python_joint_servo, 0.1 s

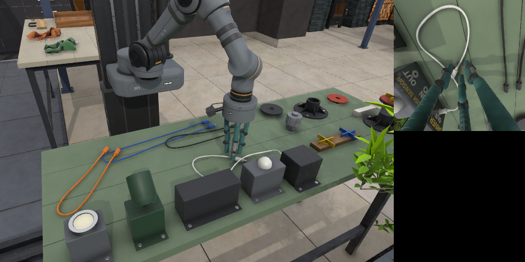R joints -4 -23 37 102 -13 47 -101, 555 184 851, 0 0 -100, -89 -45 0, 34. Torso joints 715. Base. Camera 1127 -250 1391, -74 38 -55, 44 90 4
arm.servo_j([-0.066, -0.409, 0.646, 1.787, -0.219, 0.820, -1.769])
arm.gripper.move(0.034)
torso.move(0.715)
base.move(0.000, 0.000, 0.000)

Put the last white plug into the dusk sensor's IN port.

arm.servo_j([-0.065, -0.411, 0.657, 1.790, -0.214, 0.803, -1.764])
